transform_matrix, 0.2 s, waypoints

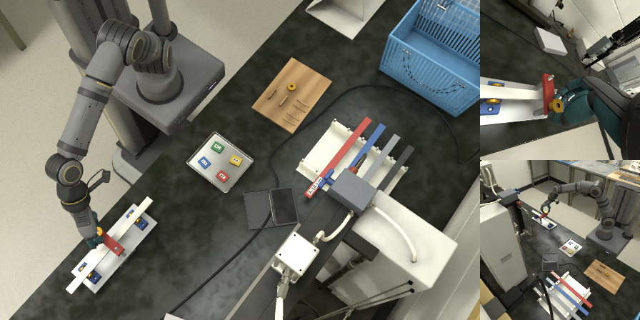R 278 -462 56, -3 2 -100, 75 -66 -3, 23, tips 12 22 104, 21 59 105, 5 58 104. Base. Camera 726 -457 1222, -23 29 -93, 79 61 0
matrix: 0.660 0.751 -0.031 0.278 0.751 -0.660 0.015 -0.462 -0.009 -0.033 -0.999 0.056; gripper: 0.023; thumb: 0.012 0.022 0.104; index: 0.021 0.059 0.105; middle: 0.005 0.058 0.104
base: 0.000 0.000 0.000

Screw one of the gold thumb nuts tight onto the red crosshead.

matrix: 0.147 0.989 0.003 0.279 0.989 -0.147 0.003 -0.462 0.003 0.003 -1.000 0.060; gripper: 0.025; thumb: 0.012 0.021 0.104; index: 0.020 0.058 0.105; middle: 0.005 0.059 0.105
